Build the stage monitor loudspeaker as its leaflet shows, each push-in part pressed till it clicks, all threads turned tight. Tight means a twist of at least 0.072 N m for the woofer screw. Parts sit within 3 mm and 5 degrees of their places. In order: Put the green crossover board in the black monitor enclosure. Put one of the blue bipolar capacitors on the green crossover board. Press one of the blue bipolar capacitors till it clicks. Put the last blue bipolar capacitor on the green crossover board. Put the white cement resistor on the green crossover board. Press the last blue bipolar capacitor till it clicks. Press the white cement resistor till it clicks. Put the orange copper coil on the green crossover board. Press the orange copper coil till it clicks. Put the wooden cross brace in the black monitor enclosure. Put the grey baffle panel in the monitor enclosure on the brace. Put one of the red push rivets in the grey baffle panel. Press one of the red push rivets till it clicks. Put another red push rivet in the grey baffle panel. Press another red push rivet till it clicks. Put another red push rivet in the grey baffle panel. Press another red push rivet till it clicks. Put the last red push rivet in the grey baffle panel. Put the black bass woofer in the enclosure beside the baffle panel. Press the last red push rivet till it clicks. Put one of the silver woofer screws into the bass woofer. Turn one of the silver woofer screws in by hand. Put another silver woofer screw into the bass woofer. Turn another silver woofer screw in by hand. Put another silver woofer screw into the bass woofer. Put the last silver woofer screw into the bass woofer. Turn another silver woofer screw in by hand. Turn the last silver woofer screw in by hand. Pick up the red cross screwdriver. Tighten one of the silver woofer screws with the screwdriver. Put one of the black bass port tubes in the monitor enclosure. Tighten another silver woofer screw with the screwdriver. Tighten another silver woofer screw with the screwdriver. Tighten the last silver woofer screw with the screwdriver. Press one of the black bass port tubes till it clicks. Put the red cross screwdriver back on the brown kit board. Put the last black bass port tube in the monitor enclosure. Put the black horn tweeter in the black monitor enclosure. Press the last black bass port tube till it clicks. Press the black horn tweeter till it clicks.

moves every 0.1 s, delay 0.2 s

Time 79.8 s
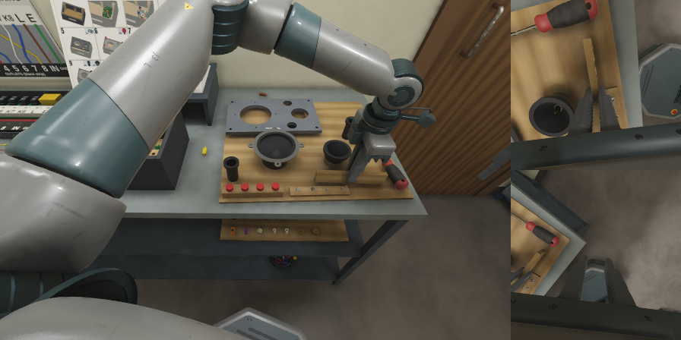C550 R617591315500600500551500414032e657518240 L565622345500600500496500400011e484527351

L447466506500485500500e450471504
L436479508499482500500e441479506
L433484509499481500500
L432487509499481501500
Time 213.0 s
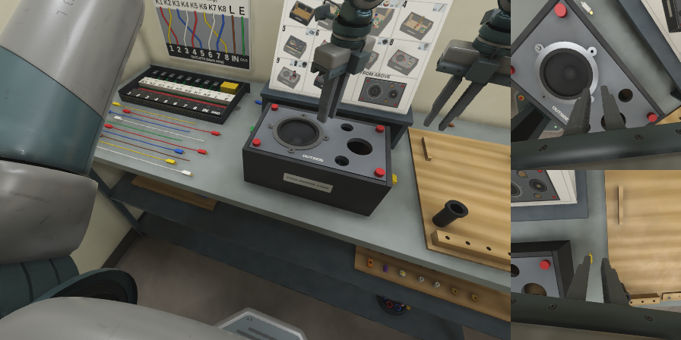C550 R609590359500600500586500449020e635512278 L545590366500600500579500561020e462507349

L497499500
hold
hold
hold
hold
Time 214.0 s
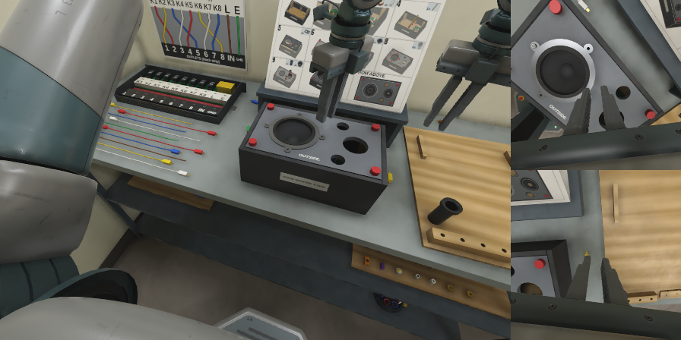C550 R609590359501600499586499449020e635512279 L545590366501600499579500561020e461507349

B495461436
B494456429
B494454425
B494454424
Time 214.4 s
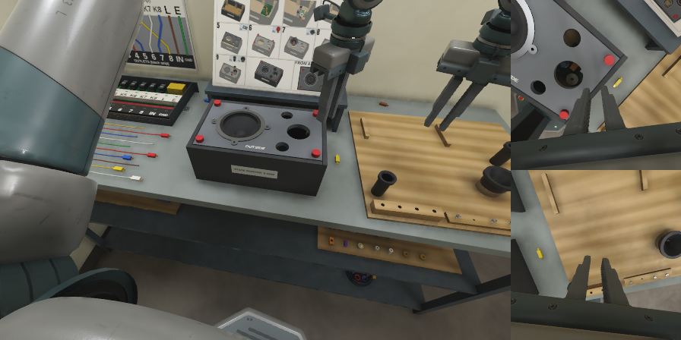C550 R609591358500600499586499449020e631512282 L545590366500600499579500561020e456507348

B494456426
B494459431
B495464439
B496470450
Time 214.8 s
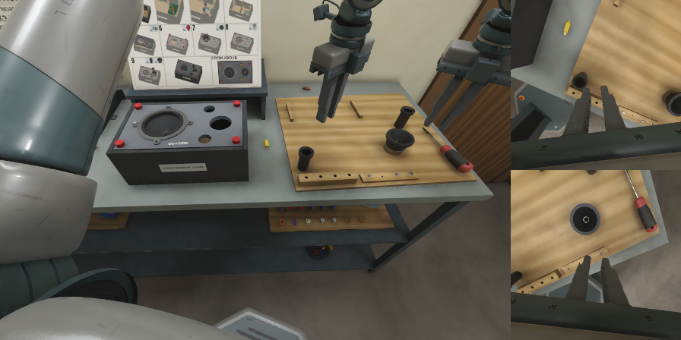C550 R609590359500600500586500449020e630512282 L544590366500600500579500561020e456507349

B498478463
L497500501 B499486477
hold
hold
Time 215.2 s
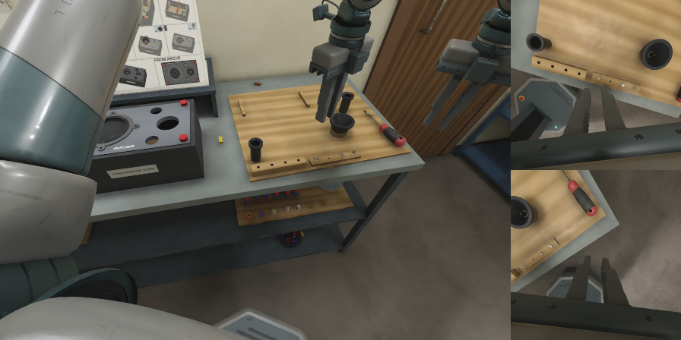C550 R608590359500600500586500449020e632512280 L544590366500600500579500561020e458507350

hold
hold
hold
hold
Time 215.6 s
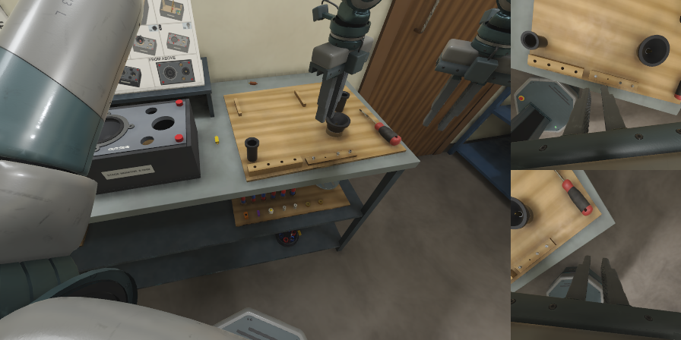C550 R609590359500600500586500449020e635512278 L544590366500600500579500561020e462507349

hold
hold
L498507499
L498518499
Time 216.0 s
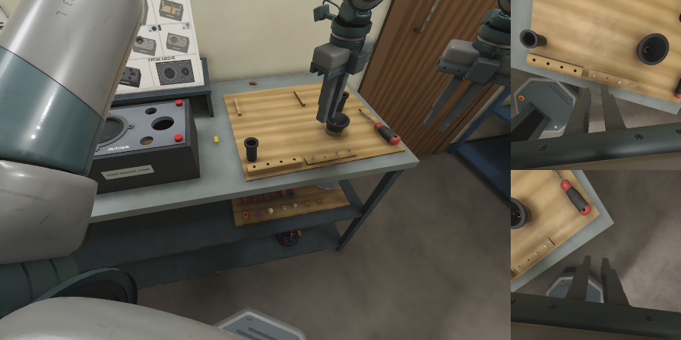C550 R609590359500600500586500449020e634512278 L544590366500600500579500561020e462507349

L498535499500499500500
L498547499
L498555499500498500500e507528510
L498556498e508528509
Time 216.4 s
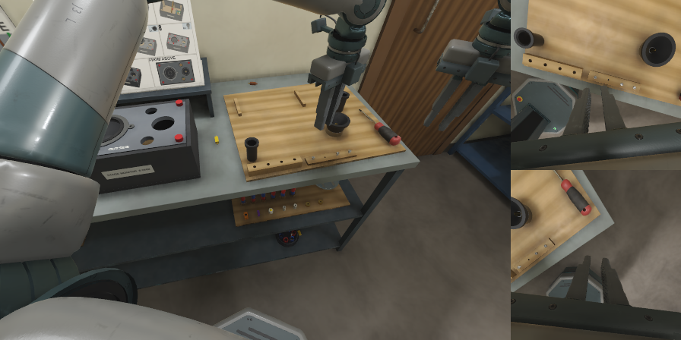C550 R609590359500600500586500449020e635512278 L544596366500600500579500561020e462510351

L498546498
L499533498501499499500
L499517499
L499507499
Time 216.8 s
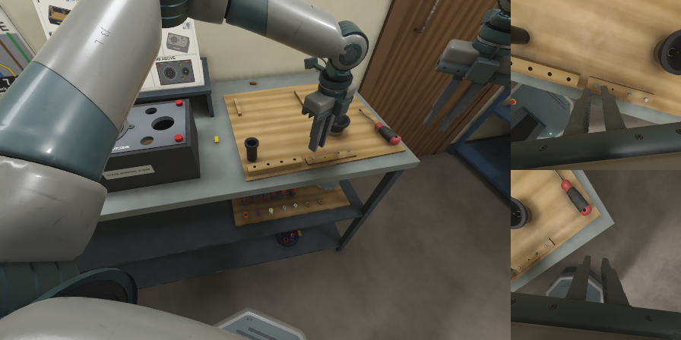C550 R609590359500600500586500449020e634512278 L544617366500600499578501563020e464519354

L499501499500500500500
hold
hold
hold
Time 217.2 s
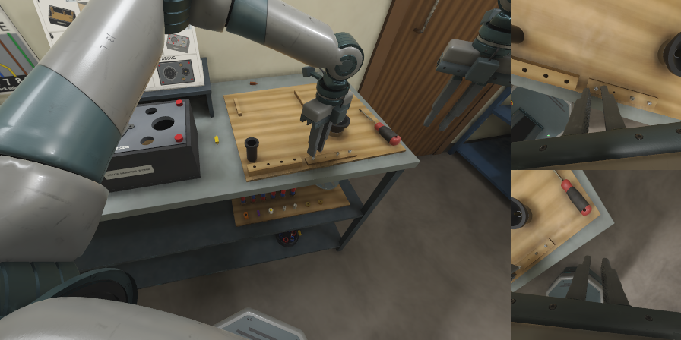C550 R609590359500600500586500449020e635512278 L544620366500600500578500563020e465522355

hold
R499499499500477500500 L499505499
R499499499500454500500 L499511499
R499499499500437500500 L500517500
R499499499500437500500e503513504 L500517500
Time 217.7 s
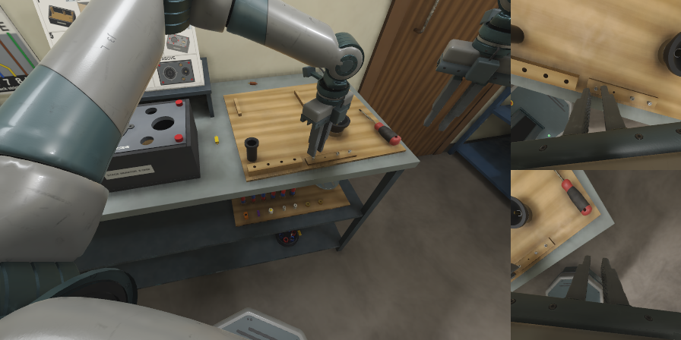C550 R609590359500600500589500454020e635512278 L544620366500600500578500563020e465522355

R499499499500455500500 L499512500
R499499499500477500500
R499499499500493500500
L499499499
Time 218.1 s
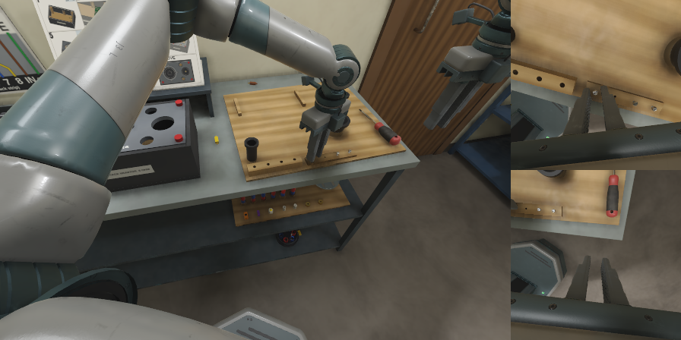C550 R609590359500600500597500523020e636516278 L544626366500600500578500563020e466526355

hold
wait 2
R498499499
R497498499
hold
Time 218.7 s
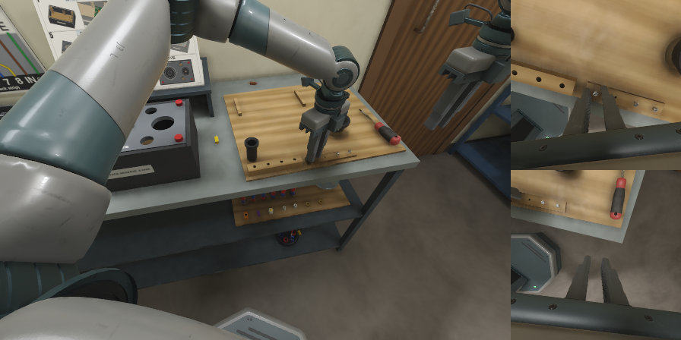C550 R609590359500600500596500529020e637516278 L544626366500600500578500563020e466526355

hold
R498499499
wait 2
L499499499500500500480
hold
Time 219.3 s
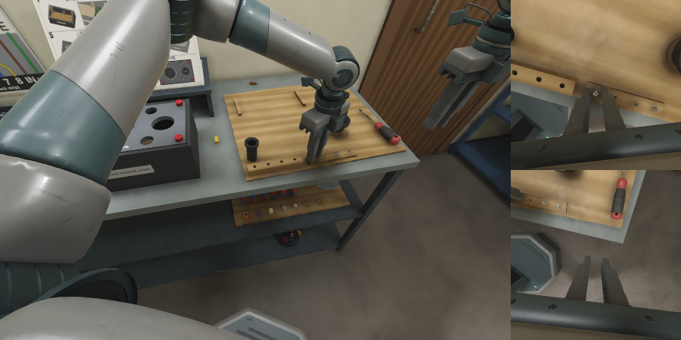C550 R608590359500600500596500529020e636516278 L544626366500600500578500563020e466526355

hold
hold
hold
hold
R499499499500492500500 L499490499
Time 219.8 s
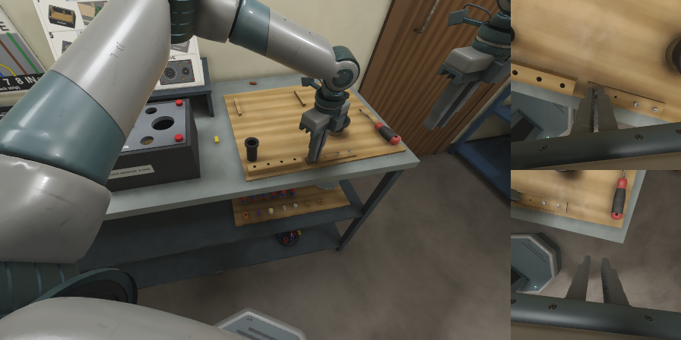C550 R608590359500600500596500529020e636516278 L544626366500600500578500563007e466526355

R499499500500482500500 L498478499500499500500
R499499499500467500500 L494461500500497500500e491478495
R499498499500456500500 L486450500500494500500e483470493
R499499499500448500500 L470451500500489500500e469469494
R499499499500445500500 L454460500500485500500e455473495
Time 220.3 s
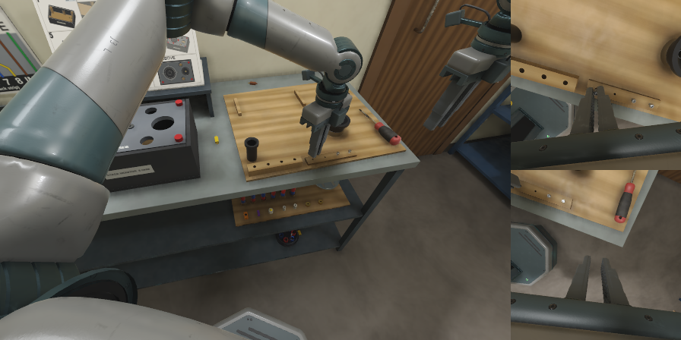C550 R608590359500600500589500546020e637517278 L544620365500600500577500564007e464522355

R499499499500445500500 L442473501499483500500e446480496
R498499500500445500500 L436482502499483500500e442486495
R499499500500445500500 L435487502499483500500e441489493
R499499499500445500500 L434488501500482501500
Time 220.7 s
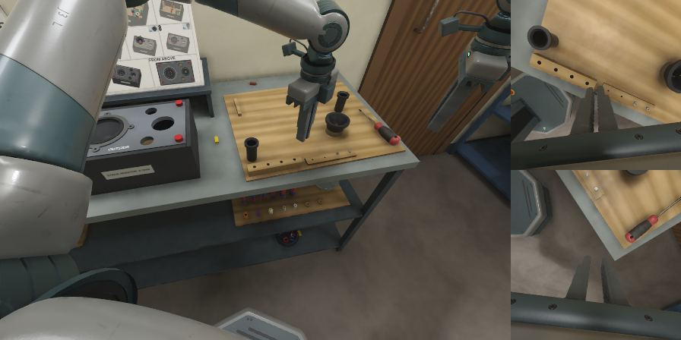C550 R608590359500600500543500591020e638520279 L530606366501600500566499575007e450511352

R500499499500445500500 L435488501500482501500
R499499499500448500500 L435488500500482501500
R499499499500463500500 L435488501499483501500
L434488501499483501500e442499480
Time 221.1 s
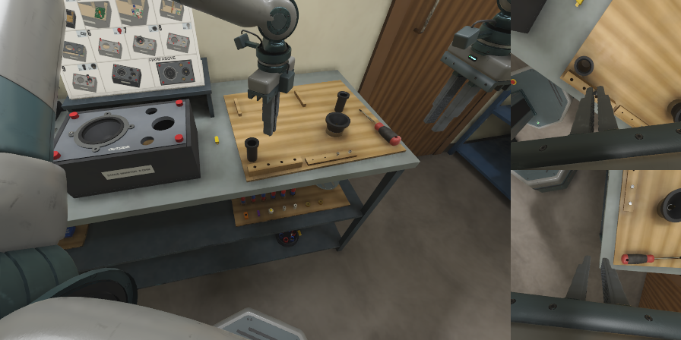C550 R608590359500600500485500599020e639523279 L511602366501600500551499586007e428507348

R500499499 L434488501500483501500e444500477
Re497498502 L435488500500482501500e444505476
R500499499500500500500 L435487500500482501500e442518477
L435487501500483501500
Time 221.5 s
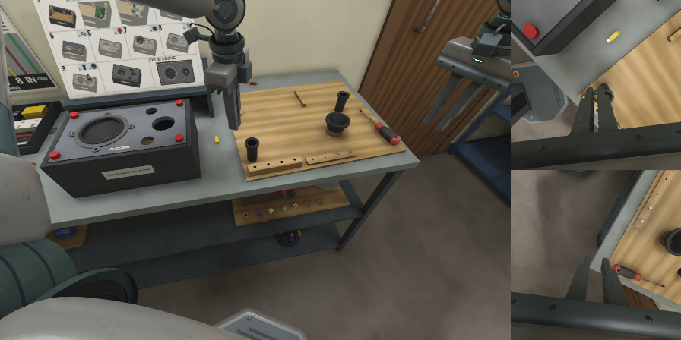C550 R608590359500600500447500585020e640525279 L485597367501600500529500596007e406506341

L435488502500483501500
L436488501500483500500e449529473
L436488501500482501500e452531472
L435488501500482501500e456530470
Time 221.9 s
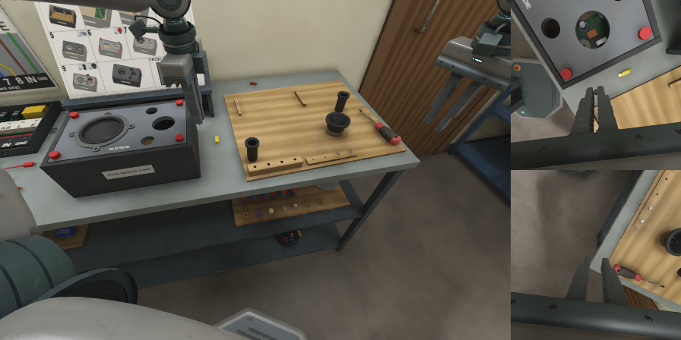C550 R609590359500600500447500585020e640524279 L462593368501600500508500600007e385513331

L435487501500482501500e462525469
L436488501500483501500e465525469
L437492501500483501500e470526472
L442499501500483501500e475526475
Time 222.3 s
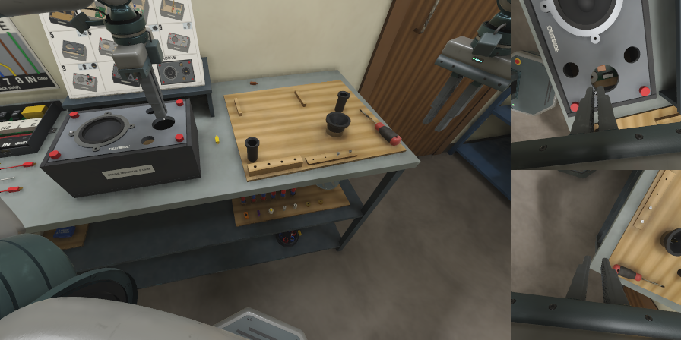C550 R609590359500600500447500585020e640524279 L439589368501600500486500599007e368524320

L460510501500486501500e484521484
L480517500500489501500e493516494
L494514500e499509501
L500507499500497501500
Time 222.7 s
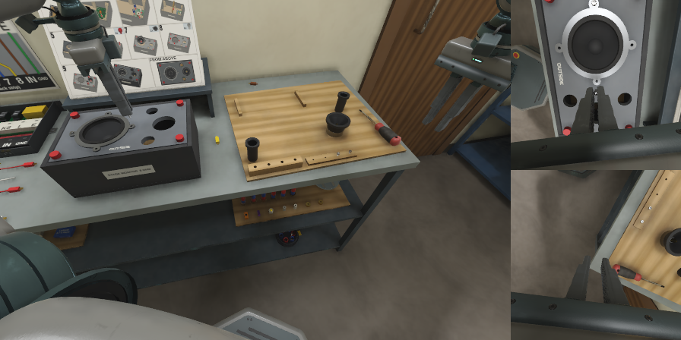C550 R609590359500600500447500585020e640524280 L419589369502600500466501594007e358534310

hold
R500499498
hold
hold
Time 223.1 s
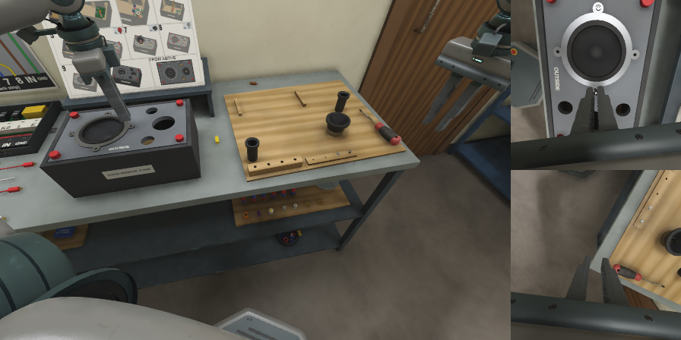C550 R609590359500600500447500585020e640524279 L417593369500600500461500592007e357536309

hold
R502500498 L502498499
L503498499
R502500498
hold
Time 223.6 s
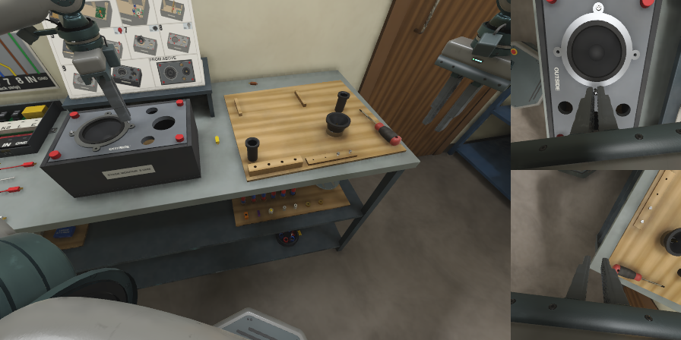C550 R609590359500600500447500585020e640524279 L418593369500600500461500592007e357536309

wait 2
L500502498
L500505497
L500505497
hold
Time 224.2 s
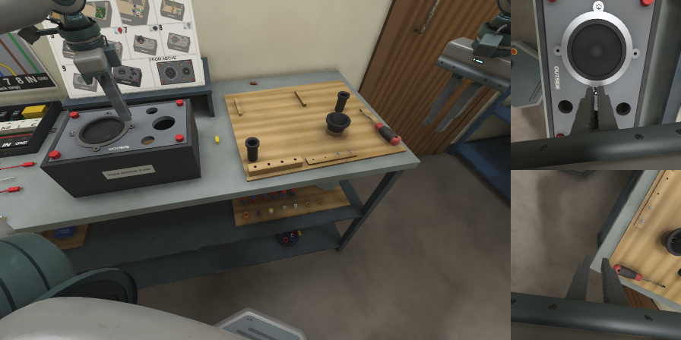C550 R609590359500600500447500585020e640524279 L418593369500600500461500592007e357536310

L501500499
hold
hold
L501499499
L501500499
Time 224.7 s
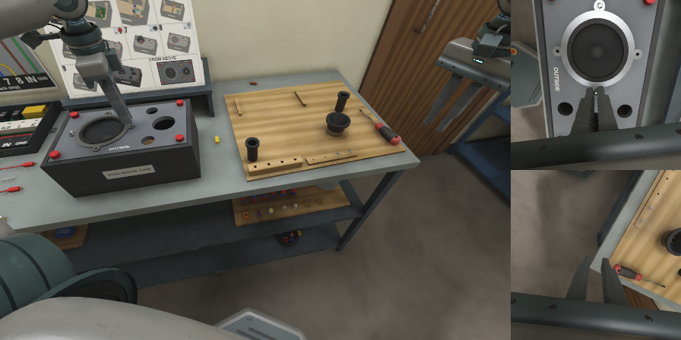C550 R609590359500600500447500585020e640524279 L418595368500600500461500592007e357537309

hold
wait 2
L500500499
L500501499
L500504499
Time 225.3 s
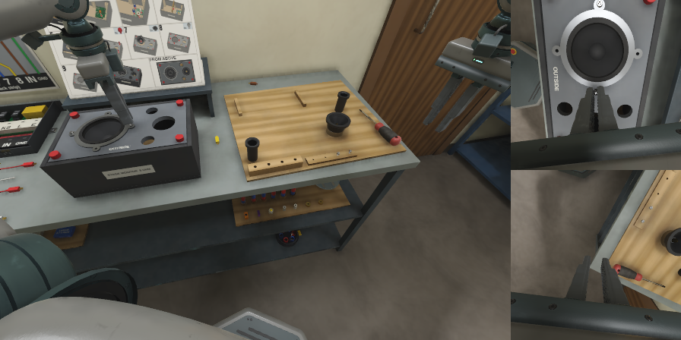C550 R609590359500600500447500585020e640524279 L418595368500600500461500592007e357537309

L501506499
hold
hold
L500499498
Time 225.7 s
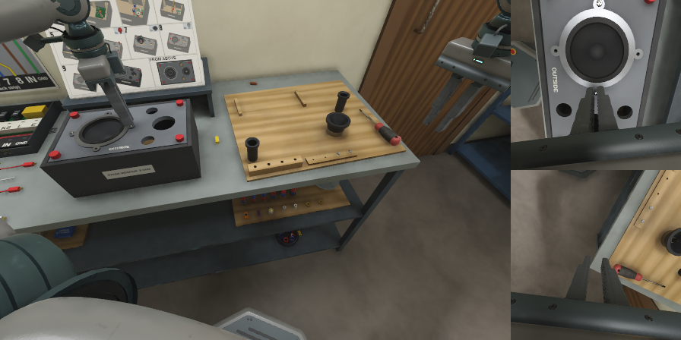C550 R609590359500600500447500585020e640524279 L418597369500600500461500592007e357537309

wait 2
L501501499
L501503499
L500503499
L500502499500504500500
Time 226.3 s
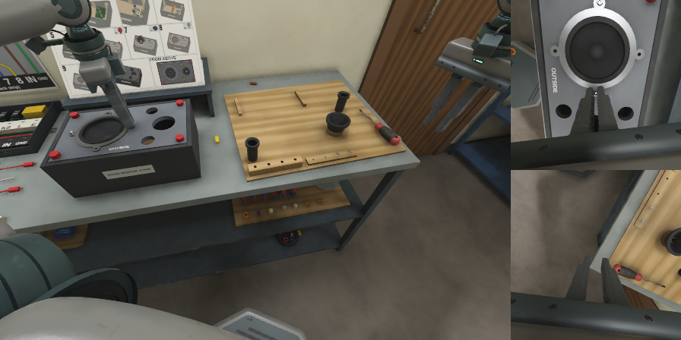C550 R609590359500600500447500585020e640524279 L418597368500600500461500592007e357538309

L500502499500523500500
L500502499500544500500
L501502499500560500500
L501502499500566500500
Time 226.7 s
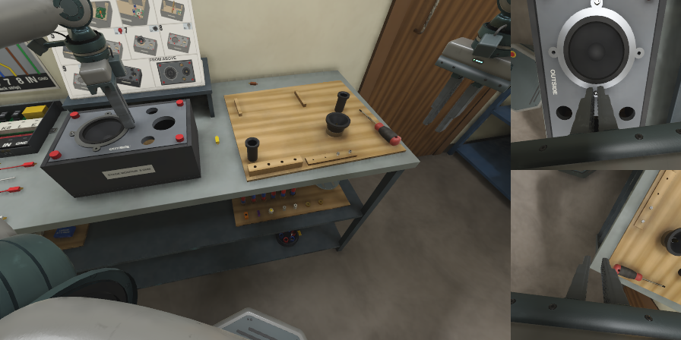C550 R609590359500600500447500585020e640524280 L418598369500600500468500595007e357538310

L501502499500568500500e500501501
L501502499500568499500
L501502499500568499500
L501502499500568499500e501499501
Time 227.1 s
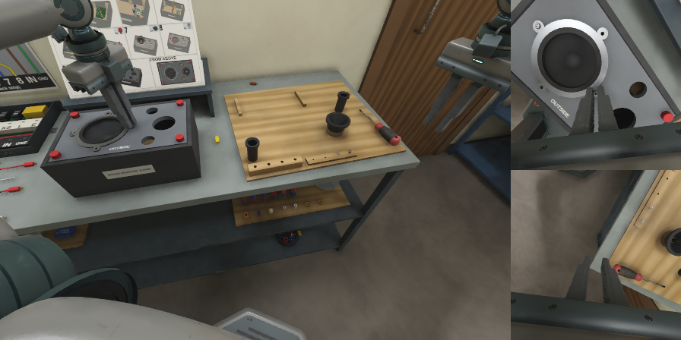C550 R609590359500600500447500585020e640524280 L418598369500600500541500591007e357539310

L501502499500568500500
L501502499501568500500
L501502499501568500500
L501502499500568500500
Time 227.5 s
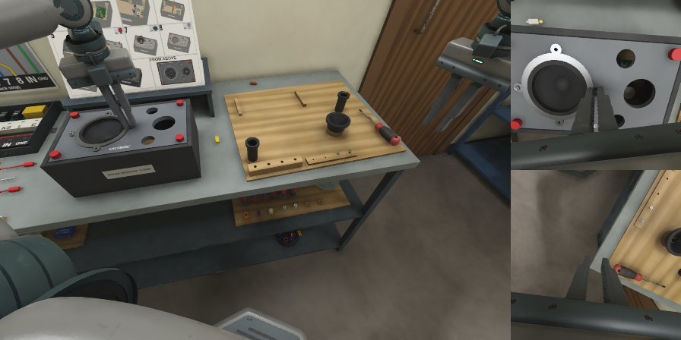C550 R609590359500600500447500585020e640524280 L418598369500600500591500541007e357539310

L501502499500568500500e501500502
L501502499500568500500
L501502499500568499500
L501502499500568499500e501499501
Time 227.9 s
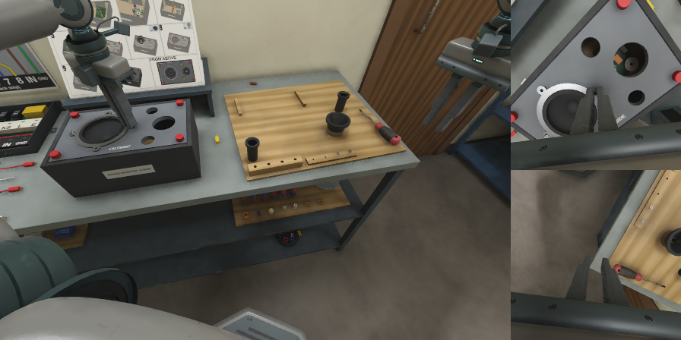C550 R609590359500600500447500585020e640524280 L418598369500600500588500452007e357540310

L501501499500567500500
L501501499501567500500
L501501499501568500500
L501501499500568499500e500499500
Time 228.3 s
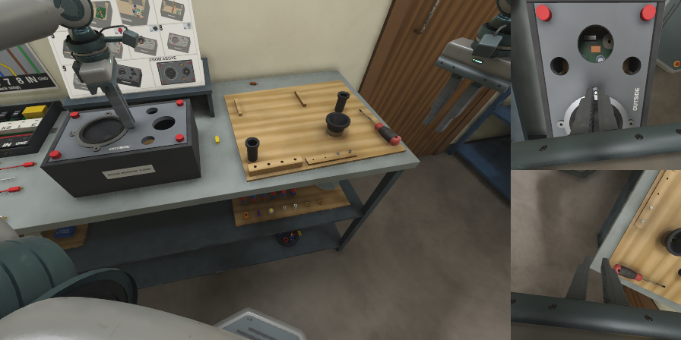C550 R609590359500600500447500585020e640524280 L418598369500600500525500403007e357540310

L501501499500568499500
L501501499500568500500
L500501499501568500500
L500501499501568500500
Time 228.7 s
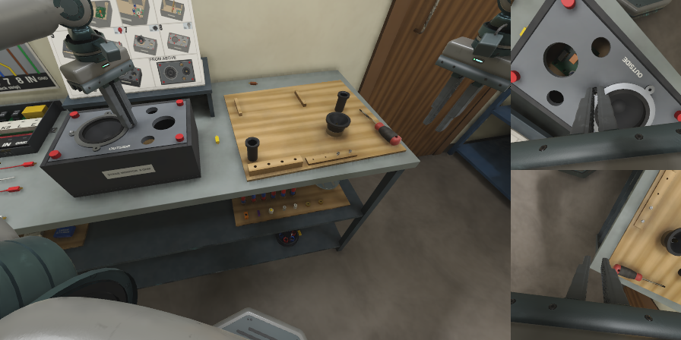C550 R609590359500600500447500585020e640524280 L418598369500600500447500415007e357540310

L500501499500568499500e500499500
L500501499500568500500
L500501499500568500500
L500501499500564500500
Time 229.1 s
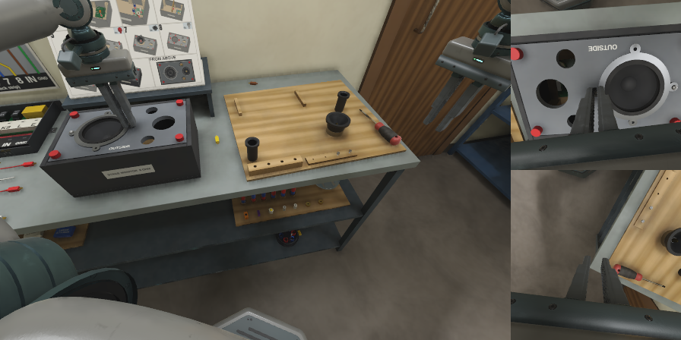C550 R609590359500600500447500585020e640524280 L418598369500600500402500481007e357540310

L501501499500545500500
L501501499500523499500
hold
hold
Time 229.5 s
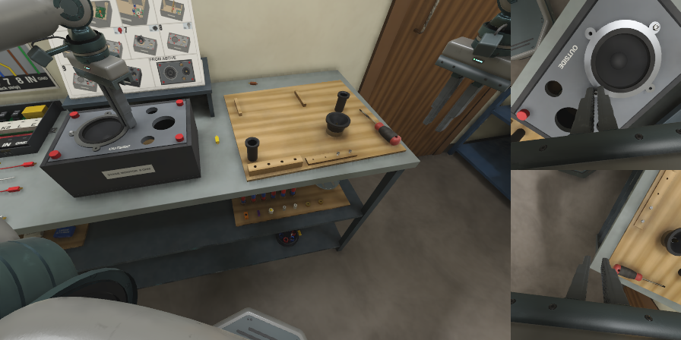C550 R609590359500600500447500585020e640524280 L418598369500600500415500553007e357541310

L500501499500501500500
hold
hold
L500501499500500500510
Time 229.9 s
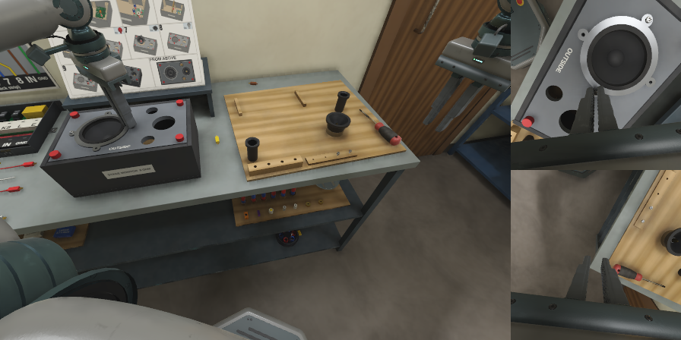C550 R609590359500600500447500585020e640524280 L418598369500600500419500558007e357541310

L500501499500500500508
L501501499500496500500
L501500499500477500500
L501500498500456500500e501497501
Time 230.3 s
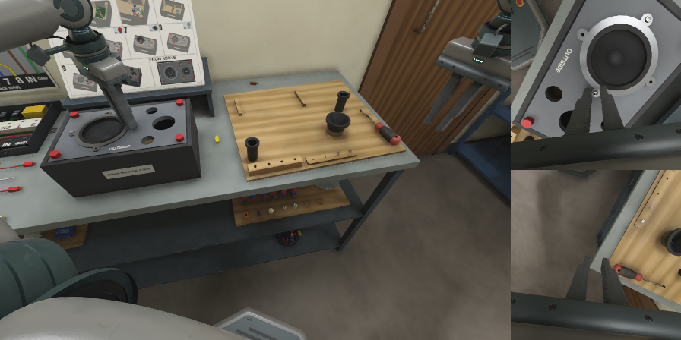C550 R609590359500600500447500585020e640524279 L418598369500600499419500558015e357541310

L500500498500440500500
L500500498500434500500
L500500498500433500500
L501500498500433500500e501497501
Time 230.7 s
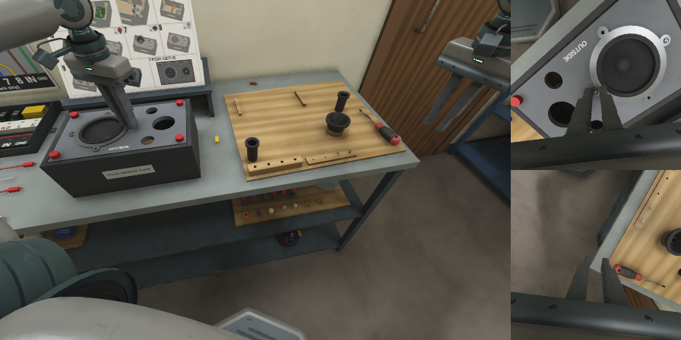C550 R609590359500600500447500585020e640524279 L418599369500600500402500520015e357541310

L501500498500433500500
L501500498500433500500
L501500498500433500500
L501500498500433500500e501497501
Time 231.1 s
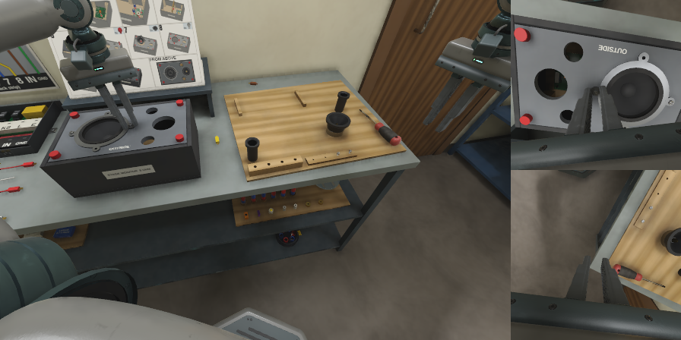C550 R609590359500600500447500585020e640524279 L418598369500600500418500443015e357540310

L501500498500432499500
L501500498500432499500
L501499499500433499500
L501498499500433500500e502495502
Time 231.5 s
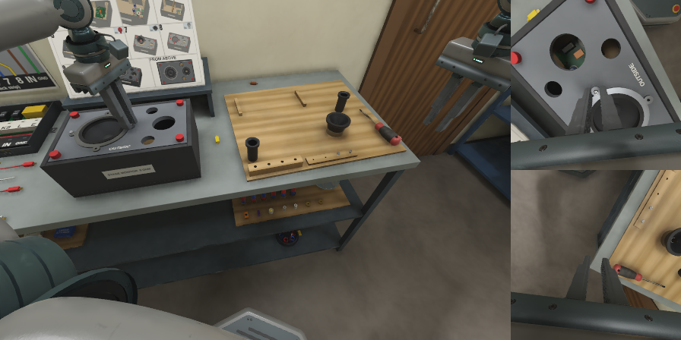C550 R609590359500600500447500585020e640524279 L418598368500600500486500401015e357540310

L501498499500433500500
L501498499500433500500
L501499499500433500500
L500499498499433500500
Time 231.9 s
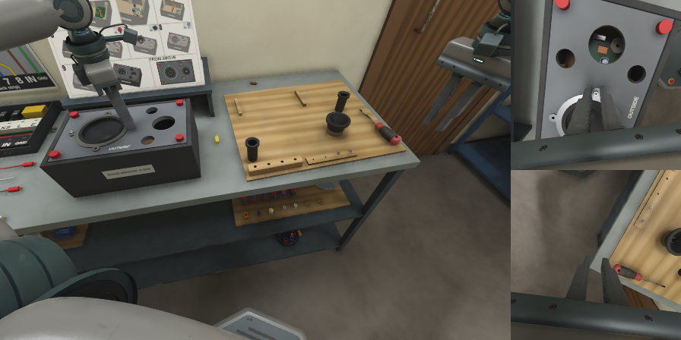C550 R609590359500600500447500585020e640524279 L418599368500600500563500422015e357540309

L499499497499433500500e502496502
L499499496499433500500
L499499496499433500500
L500499498500433500500
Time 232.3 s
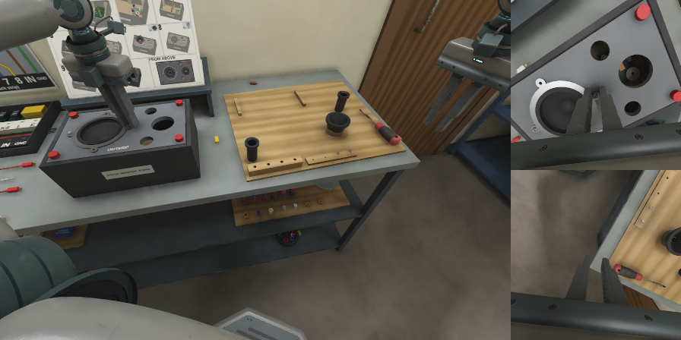C550 R609591359500600500447500585020e640524279 L418599369500600500598500482015e357540309

L500499499499433500500
L500499497499433500500e502496502
L500500498499432500500
L501500498500433500500
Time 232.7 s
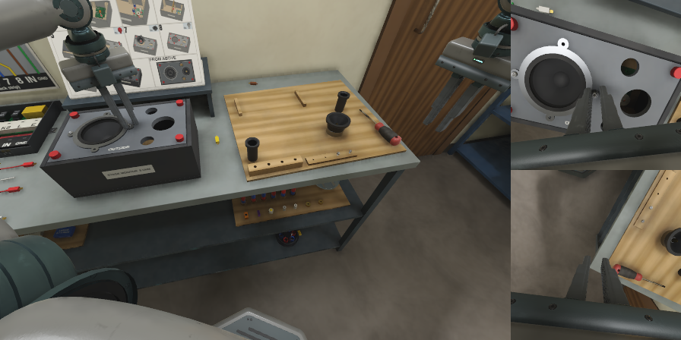C550 R609590359500600500447500585020e640524279 L418598369500600500574500567015e357540309

L501500498500433500500
L501499499500437500500e501497501
L501498499500455500500
L501498499500477500500
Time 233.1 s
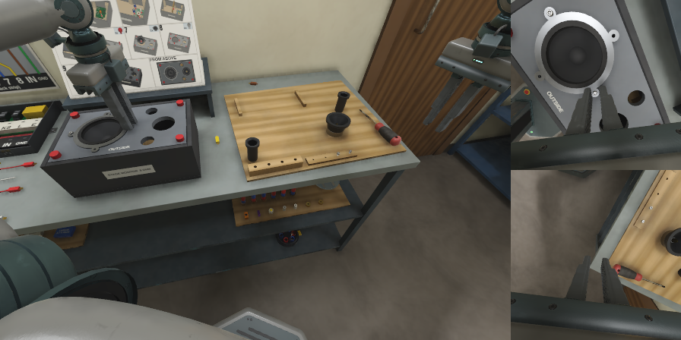C550 R609590359500600500447500585020e640524279 L418599368500600500502500600015e357539310

hold
hold
hold
L500499499500500500485
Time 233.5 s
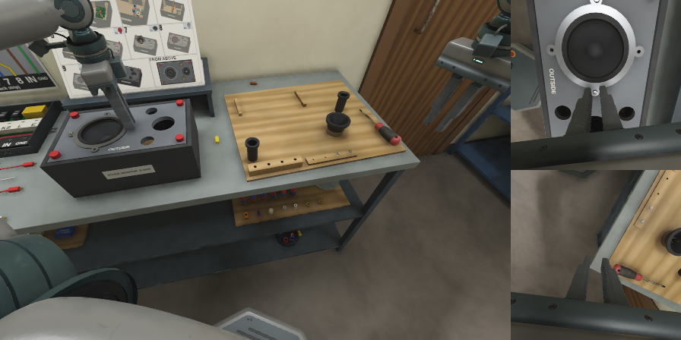C550 R609590359500600500447500585020e640524279 L418599368500600500463500593015e357538310

hold
hold
hold
L500498499501504500500
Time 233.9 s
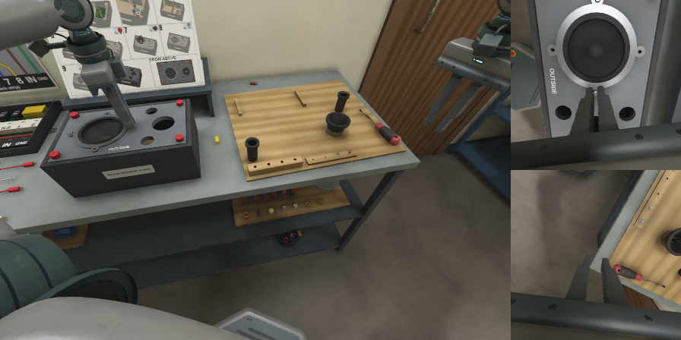C550 R609590359500600500447500585020e640524279 L418599368500600499463501593008e357539310

L500498499501523500500
L500498499501545500500
L500498499500560500500
L500498500501566500500e502497502
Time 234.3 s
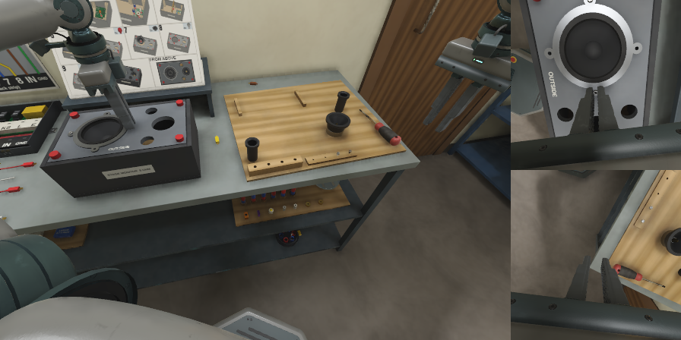C550 R609590359500600500447500585020e640524279 L418599368501600500477500597008e357539309

L500498500501567500500
L500498500501568500500
L500498500501567500500
L500498500501567500500
